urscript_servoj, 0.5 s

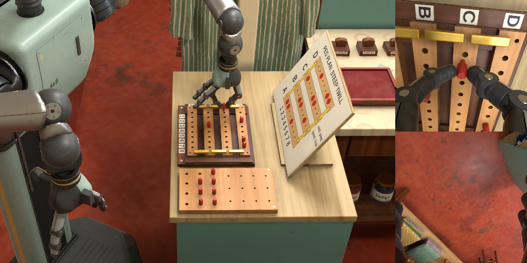R joints 158 59 -144 119 -85 30 45, 420 -381 282, 0 0 -100, 0 100 0, 126, tips 0 -75 145, 23 74 147, 0 74 147, -23 74 147. L joints 114 68 -131 112 -70 3 -21, 433 398 57, -4 -2 -100, 89 46 -4, 9, tips 0 15 145, 23 -94 136, 0 -12 146, -23 -94 136. Torso joints 776. Base. Camera 1007 -999 1300, -32 67 -67, 90 44 1
servoj([2.7530, 1.0384, -2.5101, 2.0709, -1.4781, 0.5167, 0.7903]) # right
rq_move(0) # right
set_thumb([0.000, -0.075, 0.145]) # right
set_index([0.023, 0.074, 0.147]) # right
set_middle([0.000, 0.074, 0.147]) # right
set_ring([-0.023, 0.074, 0.147]) # right
servoj([1.9855, 1.1788, -2.2816, 1.9569, -1.2299, 0.0585, -0.3643]) # left
rq_move(236) # left
set_thumb([0.000, 0.015, 0.145]) # left
set_index([0.023, -0.094, 0.136]) # left
set_middle([0.000, -0.012, 0.146]) # left
set_ring([-0.023, -0.094, 0.136]) # left
set_torso([0.776])
set_base([0.000, 0.000, 0.0000])

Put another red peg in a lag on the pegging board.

servoj([1.9731, 1.1858, -2.2866, 1.9439, -1.2217, 0.0476, -0.3826]) # left
rq_move(255) # left
set_thumb([0.000, 0.013, 0.145]) # left
set_middle([0.000, -0.009, 0.145]) # left
set_ring([-0.023, -0.094, 0.137]) # left
set_base([0.000, 0.000, 0.0001])
